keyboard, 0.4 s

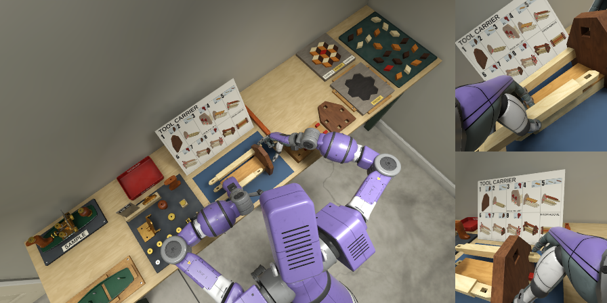R 84 1240 480, -51 77 -37, -59 0 81, 61, tips 15 -5 124, 15 99 125, 6 44 74, -10 40 66. L -59 1263 313, 5 100 3, 54 0 -84, 18, tips 17 -32 125, 23 -66 124, 4 -64 124, -10 -40 66. Base. Camera 1349, -7 93 36, 100 8 0

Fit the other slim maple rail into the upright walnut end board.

R> x1 L> d8 r1 w1 k1 e1 l2 x15
